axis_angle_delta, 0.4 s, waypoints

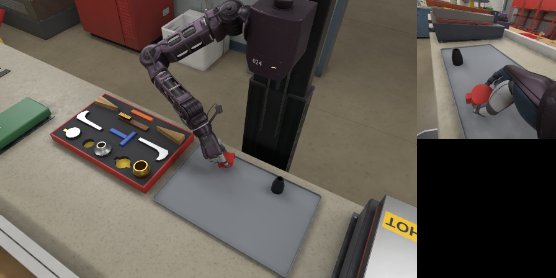R 390 11 52, -34 40 -85, 77 64 0, 31, tips 12 8 105, 13 66 105, 6 37 56, -8 34 50, -18 34 45. Base. Camera 976 319 849, -58 -37 -73, -54 84 0

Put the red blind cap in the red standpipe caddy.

position: 3.7 -5.8 5.9; rotation: -0.12 -0.04 -0.99 13.2; gripper: 1.6; thumb: 0.0 0.6 -0.1; index: 0.0 -0.6 -0.1; middle: 0.0 0.0 0.0; ring: 0.0 0.0 0.0; little: 0.0 0.0 0.0
base: 0.0 0.0 0.0
